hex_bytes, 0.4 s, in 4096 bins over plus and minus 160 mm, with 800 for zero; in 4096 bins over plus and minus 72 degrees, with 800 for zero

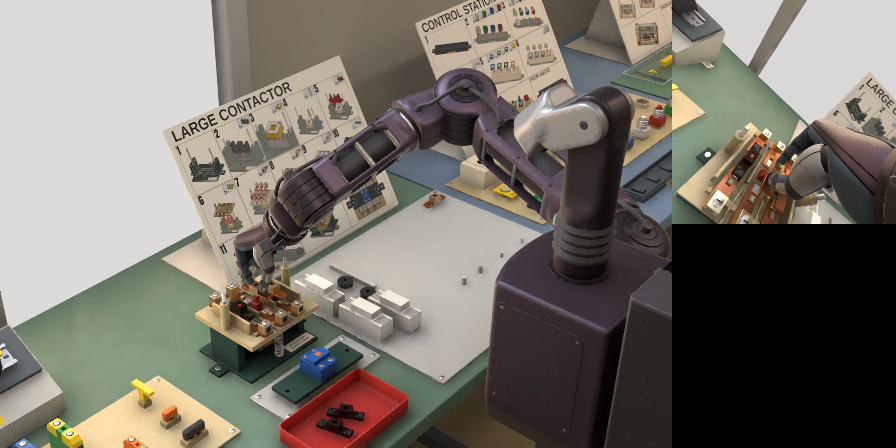R -125 865 1251, 0 100 0, -75 0 66, 6, tips 13 25 104, 13 51 106, 6 37 53, -8 34 48, -18 34 44. Base. Camera 979, 0 52 85, 100 1 0

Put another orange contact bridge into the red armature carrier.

7F981581E7F87F782AFFF800800800800800800800800800800800800800800800800800800
